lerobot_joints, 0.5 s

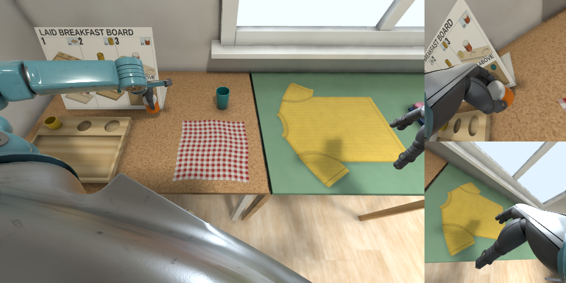R joints 55 45 -36 120 43 -98 46, 502 -239 241, 0 0 -100, 100 0 0, 96, tips 15 -12 123, 21 106 124, 4 106 125. L joints 49 77 -64 115 34 -78 98, 437 462 97, 1 0 -100, -62 -78 -1, 40, tips 15 -20 124, 21 -75 126, 4 -74 125. Torso joints 329. Base. Head 28 57. Camera 122 33 571, 48 25 -84, 47 -88 0
{"right_j1.pos": 54.7, "right_j2.pos": 44.9, "right_j3.pos": -35.8, "right_j4.pos": 120.4, "right_j5.pos": 43.3, "right_j6.pos": -98.1, "right_j7.pos": 46.2, "right_grip.pos": 100, "right_thumb_x.pos": 15.1, "right_thumb_y.pos": -12.0, "right_thumb_z.pos": 123.1, "right_index_x.pos": 21.2, "right_index_y.pos": 105.6, "right_index_z.pos": 124.3, "right_middle_x.pos": 4.1, "right_middle_y.pos": 106.3, "right_middle_z.pos": 125.3, "left_j1.pos": 48.7, "left_j2.pos": 77.4, "left_j3.pos": -63.9, "left_j4.pos": 114.9, "left_j5.pos": 34.0, "left_j6.pos": -77.8, "left_j7.pos": 98.3, "left_grip.pos": 41, "left_thumb_x.pos": 15.5, "left_thumb_y.pos": -19.6, "left_thumb_z.pos": 124.0, "left_index_x.pos": 21.1, "left_index_y.pos": -74.6, "left_index_z.pos": 125.5, "left_middle_x.pos": 3.7, "left_middle_y.pos": -73.6, "left_middle_z.pos": 125.2, "t1.pos": 329.1, "forward.pos": 0.0, "left.pos": 0.0, "turn_left.pos": 0.0, "pan.pos": 28.0, "tilt.pos": 57.4}

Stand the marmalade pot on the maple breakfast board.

{"right_j1.pos": 54.6, "right_j2.pos": 44.9, "right_j3.pos": -35.9, "right_j4.pos": 120.4, "right_j5.pos": 43.1, "right_j6.pos": -98.0, "right_j7.pos": 46.2, "right_grip.pos": 100, "right_thumb_x.pos": 15.0, "right_thumb_y.pos": -12.0, "right_thumb_z.pos": 123.1, "right_index_x.pos": 21.2, "right_index_y.pos": 105.6, "right_index_z.pos": 124.3, "right_middle_x.pos": 4.0, "right_middle_y.pos": 106.3, "right_middle_z.pos": 125.3, "left_j1.pos": 42.3, "left_j2.pos": 97.8, "left_j3.pos": -69.0, "left_j4.pos": 118.8, "left_j5.pos": 36.6, "left_j6.pos": -63.2, "left_j7.pos": 107.9, "left_grip.pos": 26, "left_thumb_x.pos": 17.4, "left_thumb_y.pos": -41.8, "left_thumb_z.pos": 118.4, "left_index_x.pos": 20.4, "left_index_y.pos": -57.8, "left_index_z.pos": 122.0, "left_middle_x.pos": 4.1, "left_middle_y.pos": -66.5, "left_middle_z.pos": 123.3, "t1.pos": 330.2, "forward.pos": 0.0, "left.pos": 0.2, "turn_left.pos": 0.0, "pan.pos": 28.0, "tilt.pos": 57.4}
